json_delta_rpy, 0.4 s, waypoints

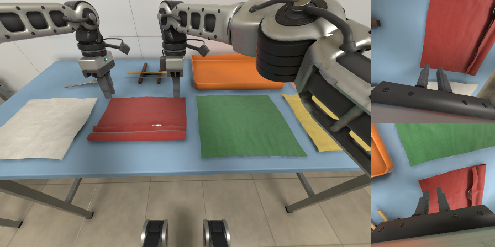R 524 30 47, -18 0 -98, -98 -3 18, 20. L 520 260 47, -18 -1 -98, -98 -2 18, 20. Base. Head 0 49. Camera 118 0 344, 66 0 -75, 0 -100 0

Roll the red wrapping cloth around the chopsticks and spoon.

{"right": {"position": {"x": 17.9, "y": 0.7, "z": -20.2}, "rotation": {"roll": 0.4, "pitch": -7.2, "yaw": 0.0}}, "left": {"position": {"x": 18.7, "y": 0.8, "z": -20.6}, "rotation": {"roll": 0.5, "pitch": -7.1, "yaw": 0.0}}, "head": {"pan": -0.1, "tilt": 0.0}}
